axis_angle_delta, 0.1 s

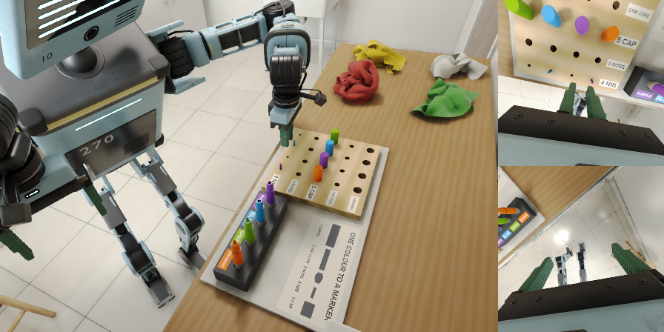R 461 -196 290, 0 0 -100, 0 -100 0, 110. L 425 354 121, 1 0 -100, 40 -91 0, 20. Base. Camera 910 -143 702, -58 42 -70, 66 75 -9

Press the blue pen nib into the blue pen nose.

right position: 0.0 0.0 0.0
left position: -2.1 4.0 -1.9; rotation: 0.77 0.63 0.07 0.2
